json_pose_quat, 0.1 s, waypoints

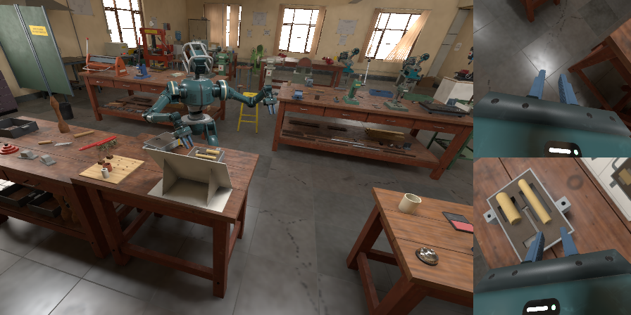R 630 -210 107, 51 31 -80, 53 -85 1, 32. L 411 534 196, 57 3 -82, 3 -100 -1, 27. Base. Camera 1880 -438 788, -78 36 -52, 38 92 6
{"right": {"position": [0.630, -0.210, 0.107], "rotation": [0.080, -0.912, -0.265, -0.302], "gripper": 0.032}, "left": {"position": [0.411, 0.534, 0.196], "rotation": [0.009, -0.955, -0.015, -0.298], "gripper": 0.027}, "base": [0.000, 0.000, 0.000]}

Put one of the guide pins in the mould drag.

{"right": {"position": [0.615, -0.286, 0.108], "rotation": [0.050, -0.933, -0.175, -0.311]}, "left": {"position": [0.411, 0.533, 0.196], "rotation": [0.009, -0.955, -0.016, -0.297]}, "base": [0.000, 0.001, 0.000]}
